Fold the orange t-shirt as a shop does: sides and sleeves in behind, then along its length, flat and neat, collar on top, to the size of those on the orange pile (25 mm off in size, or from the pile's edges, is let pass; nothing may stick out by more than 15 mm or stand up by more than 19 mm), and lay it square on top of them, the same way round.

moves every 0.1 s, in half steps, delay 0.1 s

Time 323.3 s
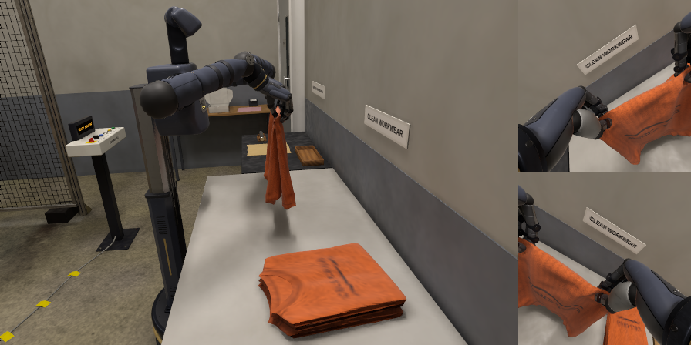C521 R516559527506598519599493507002t519534625i522550626m504550624r488547620l472549610e436530457 L515559573506598482400507504001t516459623i520443626m504444626r487450622l472450609e507530659

hold
hold
hold
hold
hold
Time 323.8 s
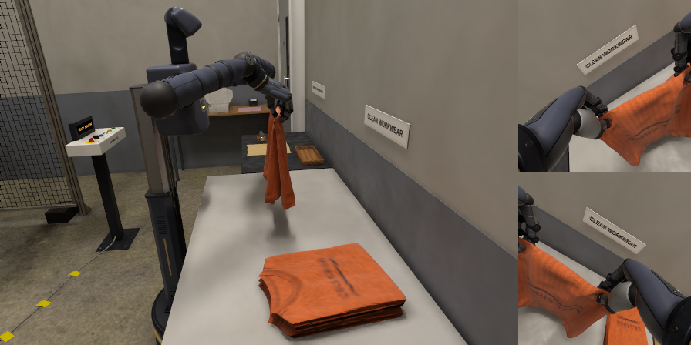C521 R516559527506598519600493507002t519534625i522550626m504550624r488547620l472549610e436530457 L515559573506598482400507504001t516459623i520443626m504444626r487450622l472450609e507530659

hold
hold
hold
hold
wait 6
B500500502
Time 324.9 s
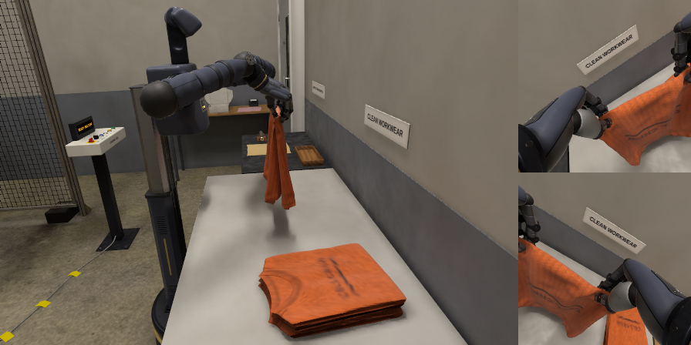C521 R516559527506598519600493507002t519534625i522550626m504550624r488547620l472549610e436530457 L515559573506598482400507504001t516459623i520443626m504444626r487450622l472450609e507530659

B499500508
B497500516
B496500523
R499498504 B495500530
Rt500533485 B494500537
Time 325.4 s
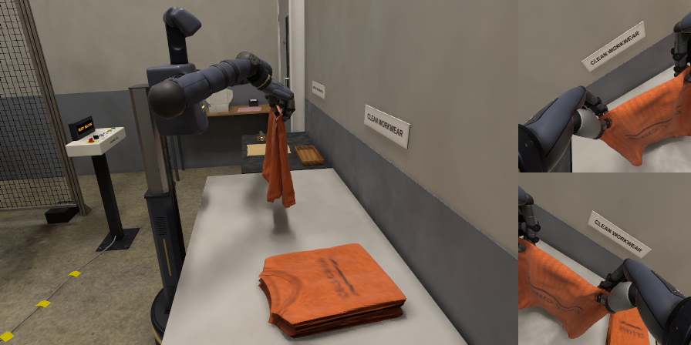C521 R518559532505598519599493511002t519534625i522550626m504550624r488547620l472549610e440530459 L515559577507598483400507499001t516459623i520443626m504444626r487450622l472450609e503530664

L500500503 B493500543
B493500549
B492500555
R500500503 B490499560
R499500504498498499500 L497498503 B489499565
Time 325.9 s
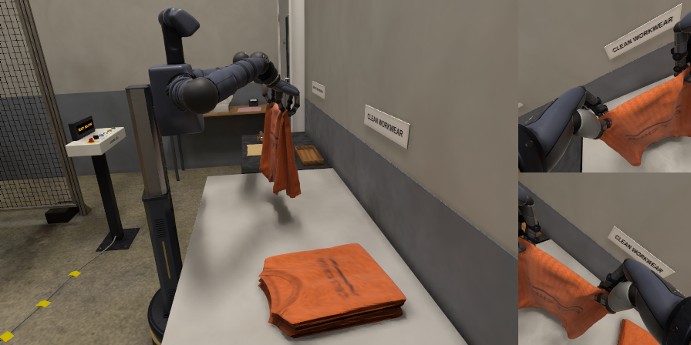C521 R524559555501598519595493531002t519534625i522551626m504550624r488547620l472549610e460530466 L512559599510598484402507480001t516459623i520443626m504444626r487450622l472450609e486530679

R496498502 B489499568
B489499572
R500498500 B488499575
B487499578
B487499580
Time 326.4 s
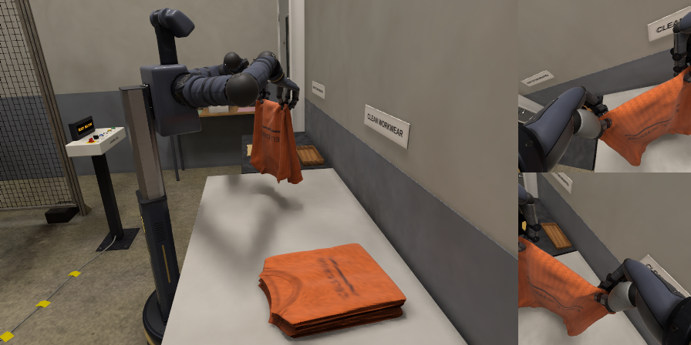C521 R525559584497598519584493554002t519534625i522550626m504550624r488547620l472549610e487529484 L502559624514598487410507456001t516459623i520443626m504444626r487450622l472450609e454530696

L497498500500498500500 B487499582
B487499582
B487499582
B487499581
B487499580
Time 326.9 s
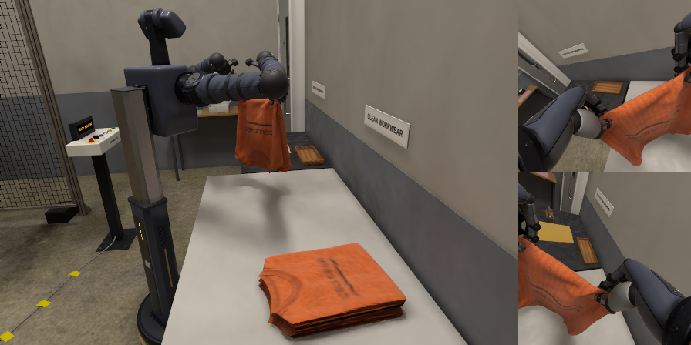C521 R514559624490598516561493579001t519534625i522550626m504550624r488547620l472549610e510529514 L478559653518598493431507428001t516459623i520443626m504444626r487450622l472450609e413530705

L498500499 B488499578
B488499576
B488499572
B489499568
B490499564
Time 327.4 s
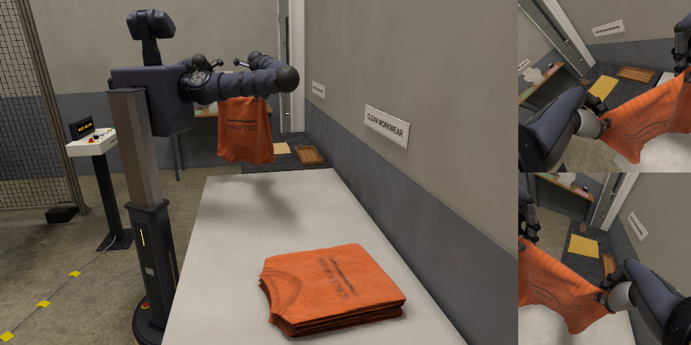C521 R496559650487598513538493592001t520534625i522550626m504549624r488547620l472549610e523529547 L454559669519598498453507412001t516459623i520443626m504444626r487450623l472450609e374530701

B491499559
B492499554
B492499548
L501500498 B493499542
B494499535
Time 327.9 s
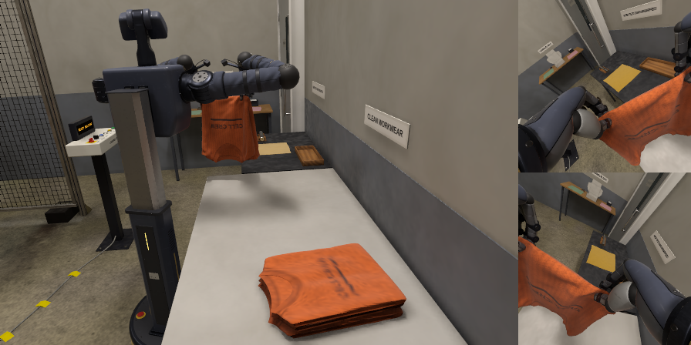C521 R475559669484598510514493599001t520534625i522550626m504549624r488547620l472549610e526529573 L430559678519598502475507403001t516459623i520443626m504444626r487450623l472450609e346530690

R503500497 L501498498 B496499529
R503500497 B497499522
B498499515
R501500498500502500500 L503500500500502500500 B499499508
R501498498 B497499503
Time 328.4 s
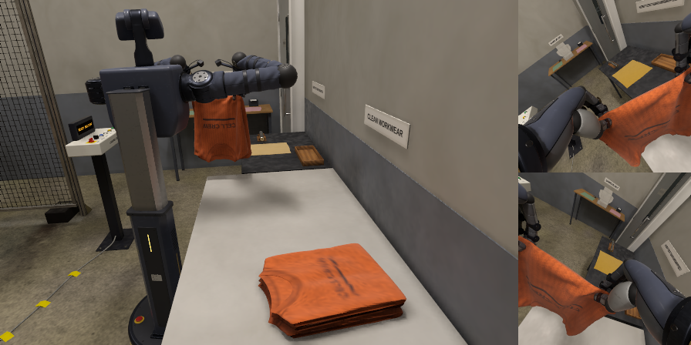C521 R467559674483598508506493600001t520534625i522550626m504549624r488547620l472549610e525530585 L421559679519598504483507402001t516459623i520443626m504444626r487450623l472450609e335530683

B491499501
B483499499
B474500497
B465500494
B457500495
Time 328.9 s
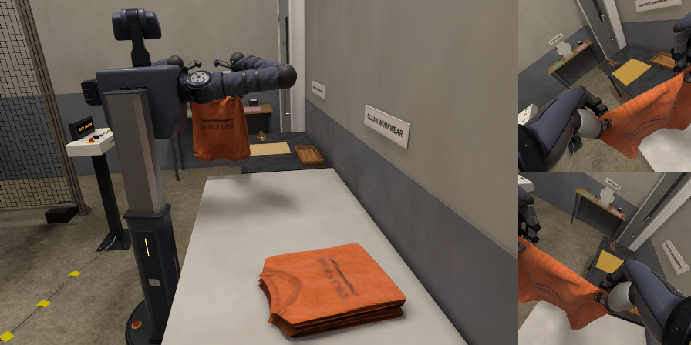C521 R465559669483598508505493600001t520534625i522550626m504549624r488547620l472549610e524530579 L419559673519598503484507402001t516459623i520443626m504444626r487450623l472450609e332530675

B450500496
B444500496
B439500496
B436501496
B434501496
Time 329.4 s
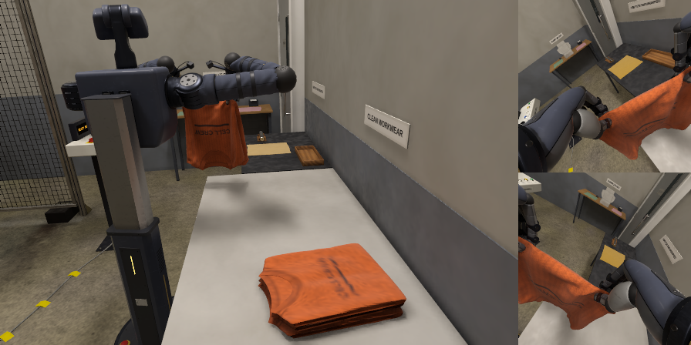C521 R461559636483598508506493600001t520534625i522550626m504549624r488547620l472549610e520530550 L415559641519598504483507402001t516459623i520443626m504444626r487450623l472450609e329530647

B432501498
B432501499
B434501499
B437501500
B440501500
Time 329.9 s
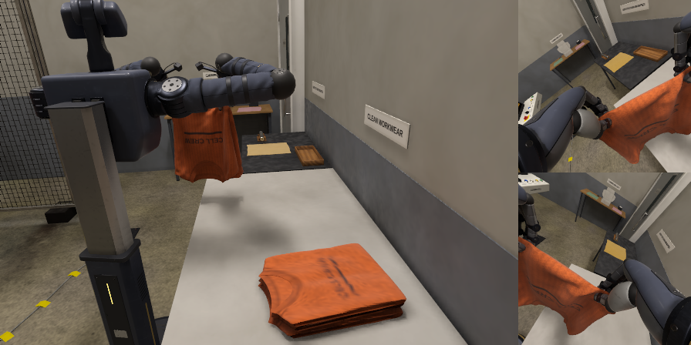C521 R457559597483598509507492599001t520534625i522550626m504549624r488547620l472549610e516530512 L411559603519598504482507402001t516459623i520443626m504444626r487450623l472450609e325530611

B445501501
B452500501
B459500502
B467500501
B476500500
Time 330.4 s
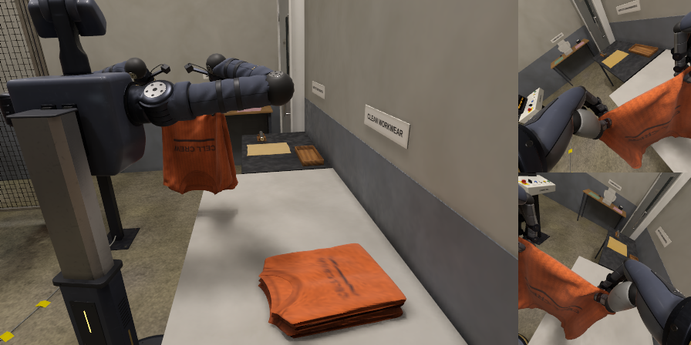C521 R453559570483598509507492599001t520534625i522550626m504549624r488547620l472549610e512530484 L407558575519598504483507402001t516459623i520443626m504444626r487450623l472450609e321530582

B485500500
B493500500
B498500497
R500502506 B499500490
B498500481
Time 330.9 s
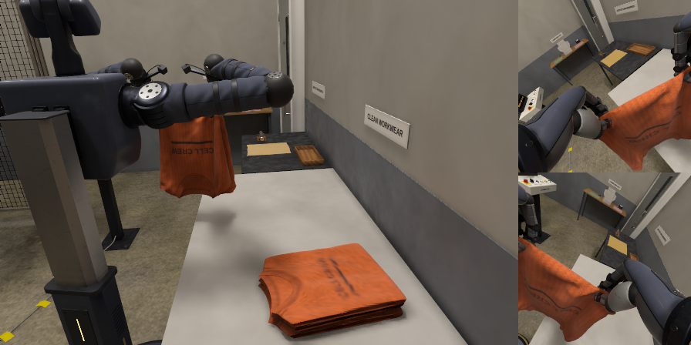C521 R453559565483598509508493599001t520534625i522550626m504549624r488547620l472549610e510530475 L407559570519598504482507402001t516459623i520443626m504444626r487450623l472450609e321530575

B497501473
B496501466
R502498494 L502498494 B495501459
B494501452
B494501446
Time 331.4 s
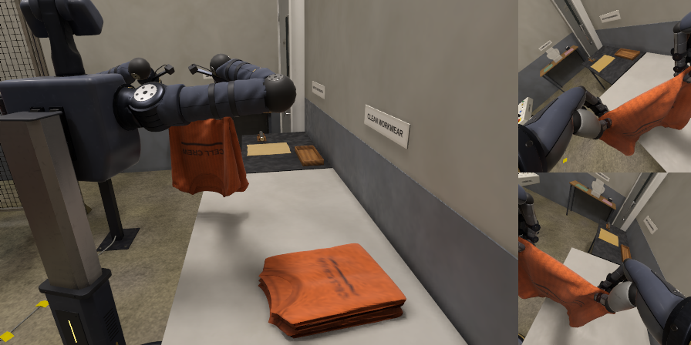C521 R465559551484598511520493598001t520534625i522550626m504549624r488547620l472549610e510530458 L420559562519598501469507405001t516459623i520443626m504444626r487450623l472450609e333530578

B493501440
R500498497 B492501435
L501498496 B491501431
B491501427
B491501424
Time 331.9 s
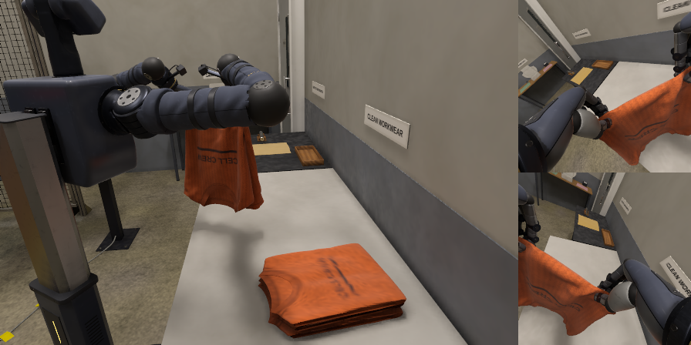C521 R481559521487598514544493590001t520534625i522551626m504549624r488547620l472549610e503530420 L441559542519598496447507416001t516459623i520443626m504444626r487450623l472450609e359530579

R498500499 B491501422
B490501420
B490501419
B490501419
B491501420
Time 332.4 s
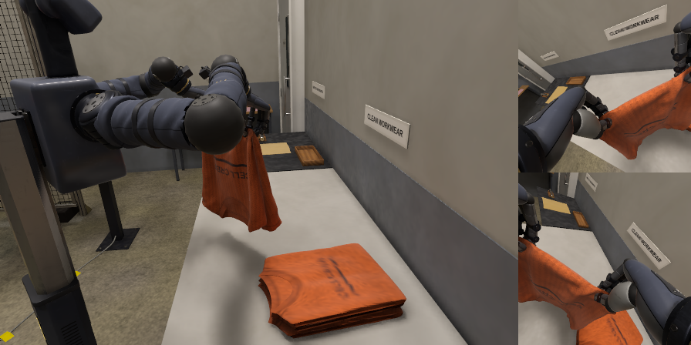C521 R490559483492598517567493574001t519534625i522551626m504550624r488547620l472549610e481530377 L458559515517598491426507433001t516459623i520443626m504444626r487450622l472450609e392530572

B491501422
B491501425
B491501428
B492501432
B492501436
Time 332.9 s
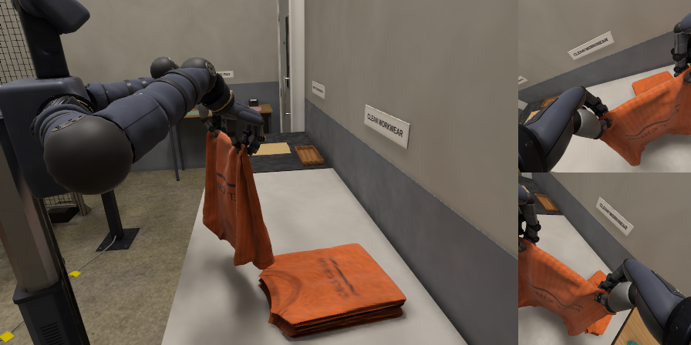C521 R487559438498598519587493549002t519534625i522551626m504550624r488547620l472549610e448530343 L467559479513598487408507461000t517459623i520443626m504444626r487450622l472450609e421530556

B493501441
Lr500501499 B494501447
B495501454
B495501461
R502498504 L499500504 B496501468
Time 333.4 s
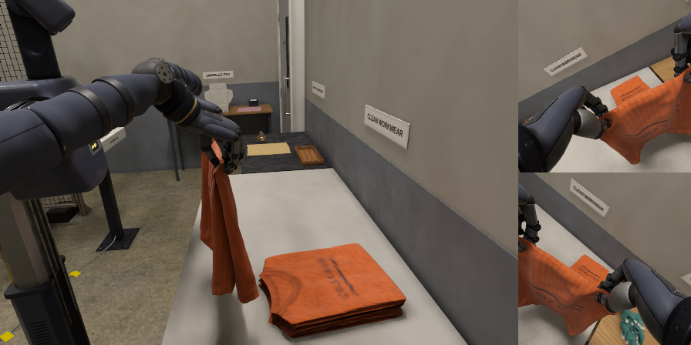C521 R478559411502598519595493530002t518534625i522551626m504550624r488547620l472549610e418530325 L466559455510598484402507480000t517459623i520443626m504444626r487451622l472450609e438530539

B498501475
R500500503 B499501483
R502500504 L502500504 B499501491
hold
hold
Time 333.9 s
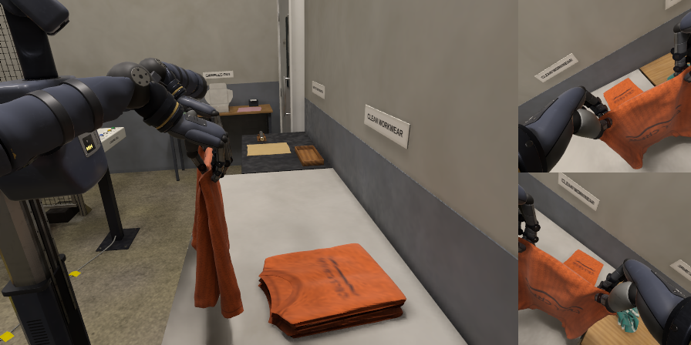C521 R474559403503598519597493523002t518534625i522551626m504550624r488547620l472549610e406530321 L465559448509598483401507487000t517459623i520443626m504444626r487451622l472450609e443530532

hold
hold
hold
B500500500
hold
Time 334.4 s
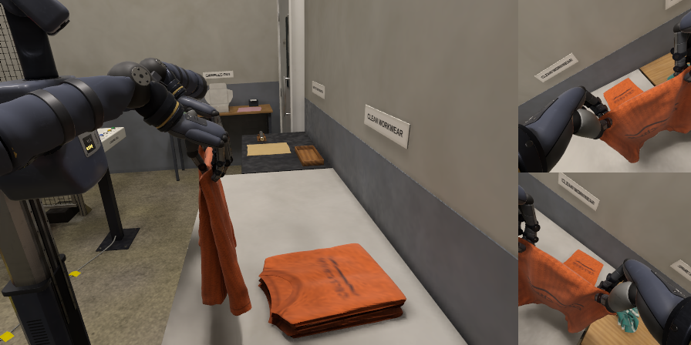C521 R474559403503598519597493523002t518534625i522551626m504550624r488547620l472549610e406530321 L465559448509598483401507487000t517459623i520443626m504444626r487451622l472450609e443530532

hold
hold
hold
hold
hold
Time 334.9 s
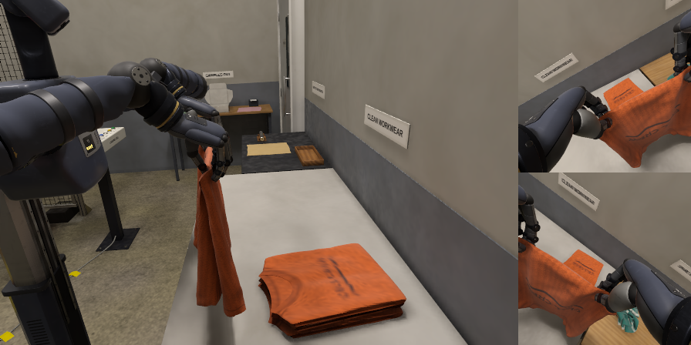C521 R474559403503598519597493523002t518534625i522551626m504550624r488547620l472549610e406530321 L465559448509598483401507487000t517459623i520443626m504444626r487451622l472450609e443530532

hold
hold
hold
hold
hold
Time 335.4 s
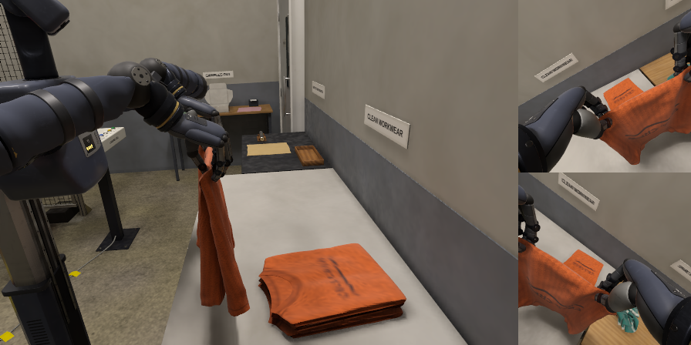C521 R474559403503598519597493523002t518534625i522551626m504550624r488547620l472549610e406530321 L465559448509598483401507487000t517459623i520443626m504444626r487451622l472450609e443530532

hold
hold
hold
R500504500 L499504502
R500516500e500518500 L500516500e500518500
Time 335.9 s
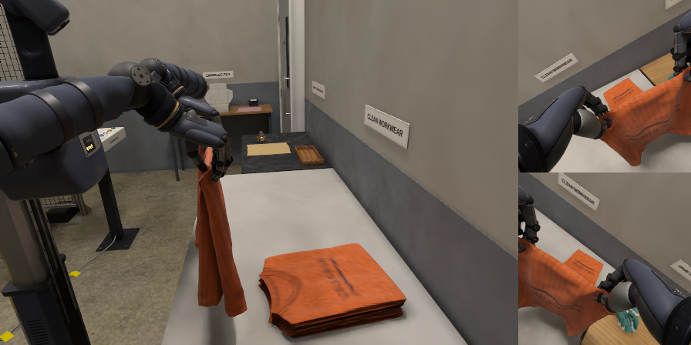C521 R474559403503598519597493523002t518534625i522551626m504550624r488547620l472549610e406530321 L465559448509598483401507487000t517459623i520443626m504444626r487451622l472450609e443530532

R499532502e500534500 L500532500e500534500
R500544500e500544500 L500544500e500544500
R500552500e498546499 L500552500e500548500
R500550500e498544499 L500550500e500548500
R499540502e500540500 L499542502e500542500
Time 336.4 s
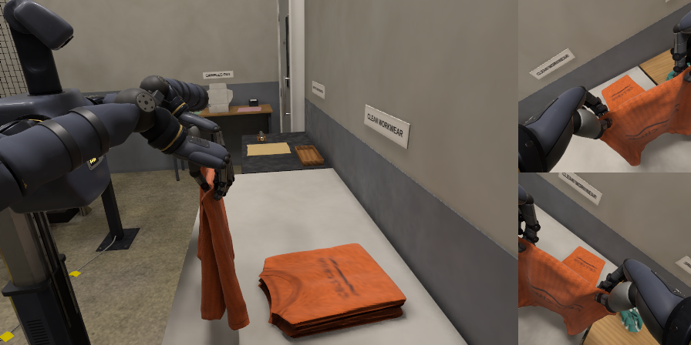C521 R474571403503598519597493523002t518534625i522551626m504550624r488547620l472549610e406539321 L465570448509598483401507487000t517459623i520443626m504444626r487451622l472450609e443539532

R499538502e500540500 L499538502e500538500
R499540502e500542500 L499540502e500540500
R500542500e500544500 L500542500e500542500
R500542500e500544500 L500542500e500542500
R500534500e500540500 L500534500e500538500
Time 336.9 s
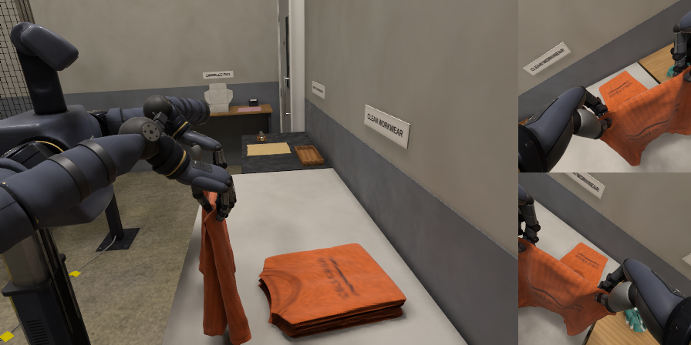C521 R474582403503598519597493523002t518534625i522551626m504550624r488547620l472549610e406550321 L465582448509598483401507487000t517459623i520443626m504444626r487451622l472450609e443551532

R500520500e502530501 L499518502e501526498
hold
R497500500 L497500500
hold
hold
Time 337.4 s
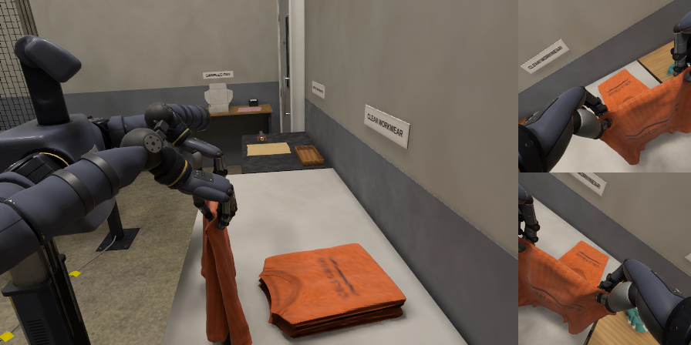C521 R474586403503598519597493523002t518534625i522551626m504550624r488547620l472549610e406557321 L465585448509598483401507487000t517459623i520443626m504444626r487451622l472450609e443557532

hold
B502500500
B510500500
L502500501 B523500501
B536500500
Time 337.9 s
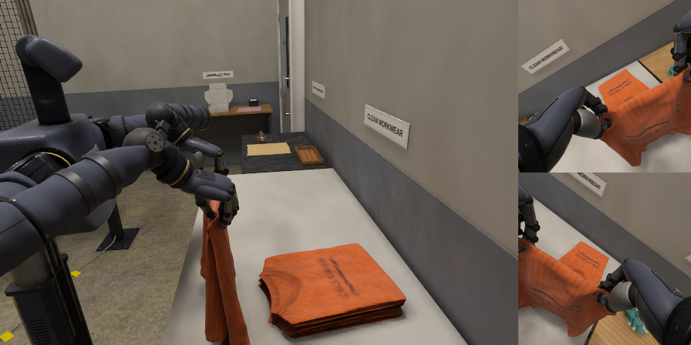C521 R476585404503598519597492524002t518534625i522551626m504550624r488547620l472549610e408557321 L467585449510598484401508487000t517459623i520443626m504444626r487451622l472450609e444557532

B546500498
R512504502 B554500499
B559500500
B560500501
B558499501
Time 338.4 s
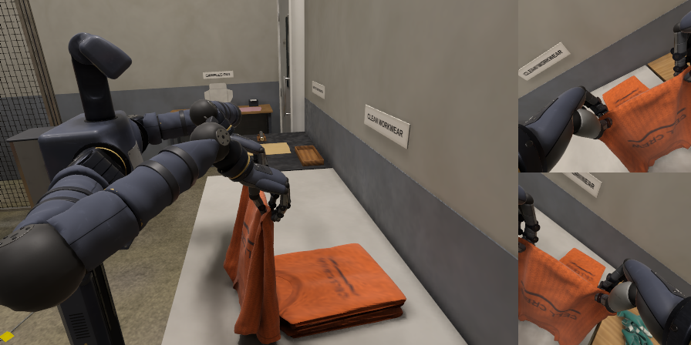C521 R505586410503598519597493524002t518534625i522551626m504550624r488547620l472549610e435557326 L496586455509598483401507486000t517459623i520443626m504444626r487451622l472450609e470557538

B554499501
B546500503
B536500504
B523500501
B510500500
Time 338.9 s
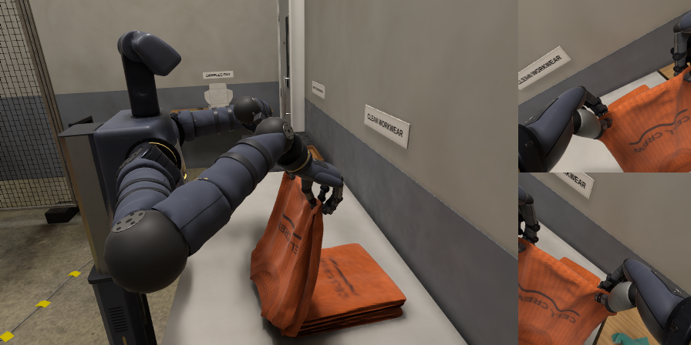C521 R532586415502598519597493525002t518534625i522551626m504550624r488547620l472549610e463557331 L522586460509598483401507485000t517459623i520443626m504444626r487451622l472450609e496557543

hold
hold
hold
hold
hold
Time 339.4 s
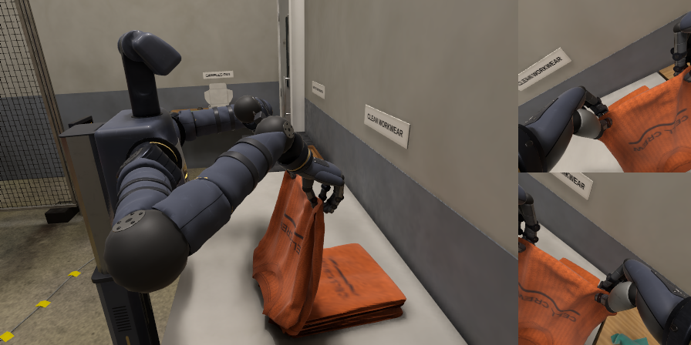C521 R531586415503598519597492525002t518534625i522551626m504550624r488547620l472549610e465557332 L521586460510598484401507486000t517459623i520443626m504444626r487451622l472450609e499557543

hold
hold
hold
hold
hold
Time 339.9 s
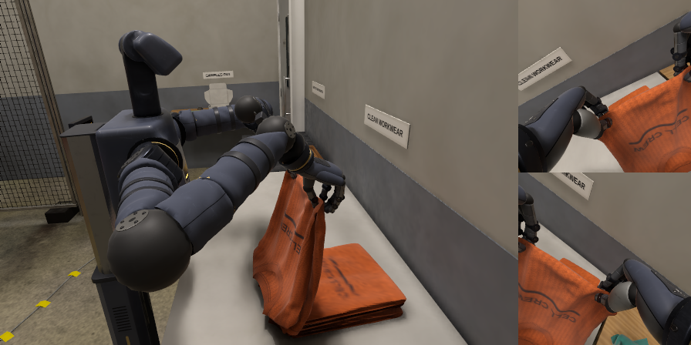C521 R531586415503598519596493525002t518534625i522551626m504550624r488547620l472549610e465557332 L522586460510598484401507485000t517459623i520443626m504444626r487451622l472450609e498557544

hold
hold
hold
hold
hold
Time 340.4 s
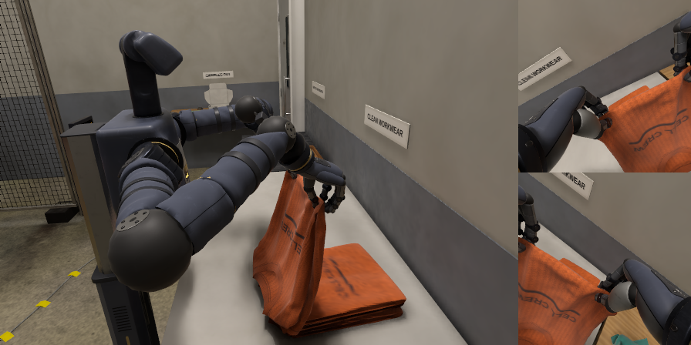C521 R532586415503598519596493525002t518534625i522551626m504550624r488547620l472549610e465557332 L522586460509598484401507485000t517459623i520443626m504444626r487451622l472450609e498557544

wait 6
R504506501 L504508501500498500500e499494502
R507512504500498500500 L509514502e498490506
R510516503 L512516505e496490507
R512518505 L513518503e498496506
R512520505 L515520504e498504509
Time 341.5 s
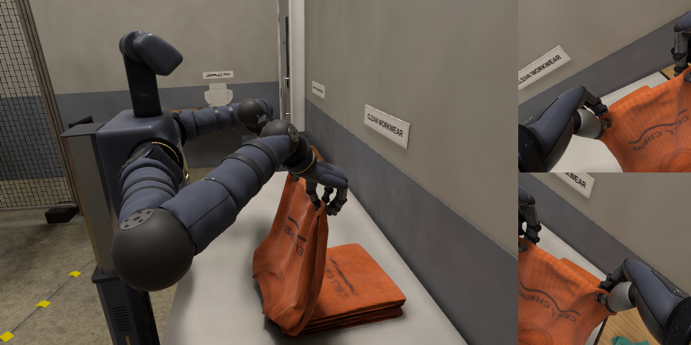C521 R533588416502598519596493526002t518534625i522551626m504550624r488547620l472549610e466557332 L523588460510598484401507485000t517459623i520443626m504444626r487451622l472450609e498555545

R513520503499502502500 L515522504
R516524503 L515524504500500503500
R517524504 L517524504
R519524506502500501500 L520524504
R519526506 L520526504
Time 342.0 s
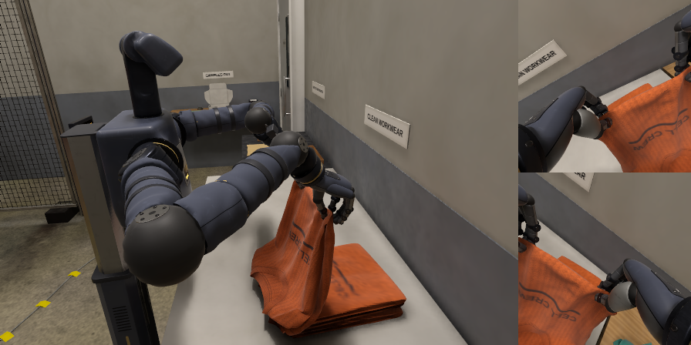C521 R537595417501598518597494525002t518534625i522551626m504550624r488547620l472549610e470556333 L528595461508598484401506485000t517459623i520443626m504444626r487451622l472450609e498558546

R520528504499500502500 L520528507499500502500
R522528505 L522528505
R523528507499500502500 L523528507500500503500
R525528505500500503500 L525530505
R526530504500500503500 L526530506500500503500
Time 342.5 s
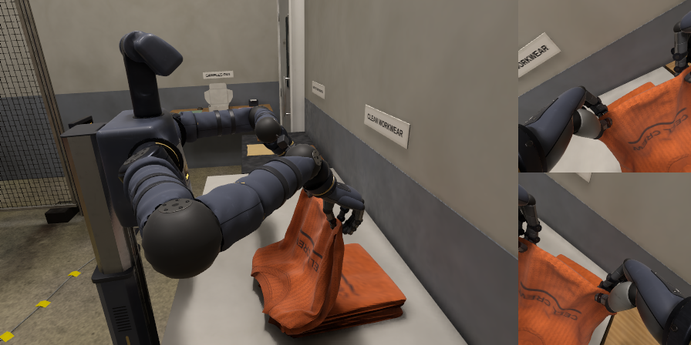C521 R543602418500598518597496526002t518534625i522551626m504550624r488547620l472549610e475555336 L533602463507598483401504485000t517459623i520443626m504444626r487451622l472450609e497563547

R526530506500500503500 L526530506499500504500
R526530506499502504500e528490516 L528530508499500504500
R529530506 L529530506499500504500
R529530506497500503500 L527532505497500503500
R527532505499500504500 L527532505497500503500e497530500
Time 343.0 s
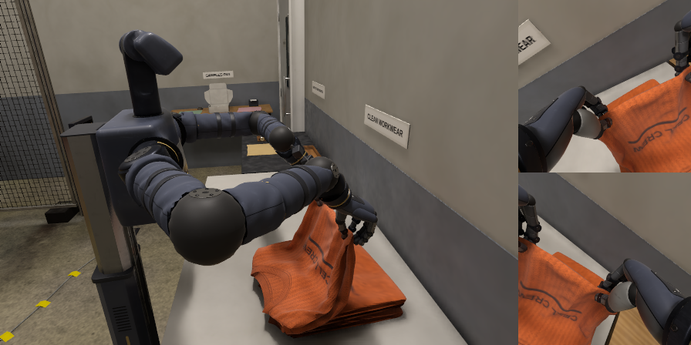C521 R550610419496598517597499525002t518534625i522551626m504550624r488547620l472549610e482554340 L541610464503599483401500485000t517459623i520443626m504444626r487451622l472450609e497568548

R529532506499500504500 L528532508499500504500e497528500
R529532506 L529532506e498518499
R528532508499500504500 L529532506500500503500
R527532505499500504500 L527532505499500504500
R529532506499500504500 L527532505499500504500
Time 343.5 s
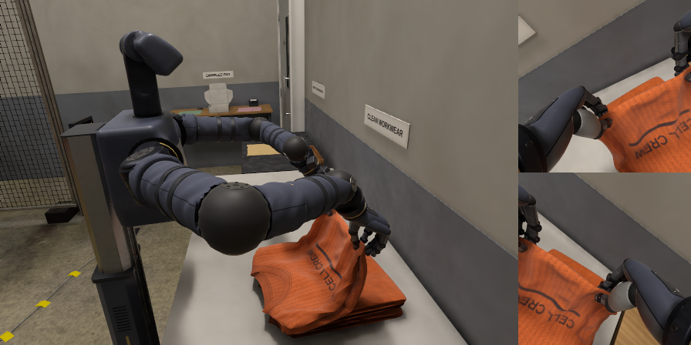C521 R558619421492598516597503525002t518534625i522551626m504550624r488547620l472549610e490554345 L549620466499598482401497485000t517459623i520443626m504444626r487451622l472450609e497574547

R529532506 L528532508499500504500
R529530506500500503500 L528532508499500504500
R526530506499500504500e526500525 L527532505499500504500
R526530506499500504500 L526530504499500504500
R525532505497502503500 L526530506499500504500
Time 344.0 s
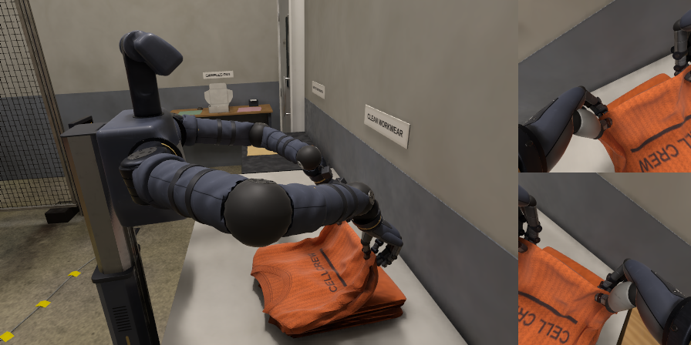C521 R566629423487598515596508526002t518534625i522551626m504550624r488547620l472549610e498556352 L557630467494598482401491485000t517459623i520443626m504444626r487451622l472450609e497579545

R523532504497500503500 L523532507499500504500
R523530504499500504500 L522532505
R522530505499500504500 L520530504500500503500e502506486
R520530507499500504500 L520530504499498504500
R520530504499500504500 L520528504499500504500
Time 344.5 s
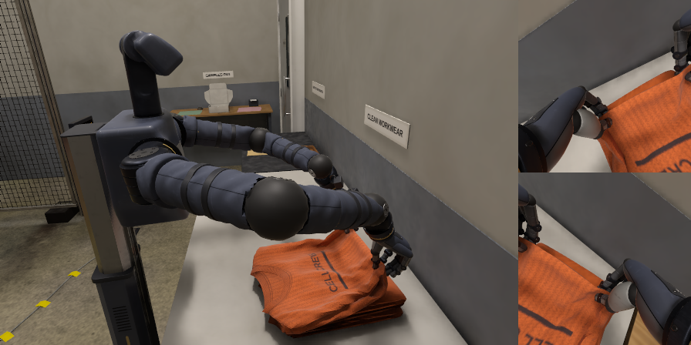C521 R573638424483598514596513525002t518534625i522551626m504550624r488547620l472549610e504559359 L564638469490598481402487485000t517459623i520443626m504444626r487451622l472450609e497582541

R519528503499500504500 L519528506499500504500
R520524504 L520524504
R520522504499500502500 L520520504500500503500
R520518504497500503500 L519518506499500504500
R520516504 L520518504
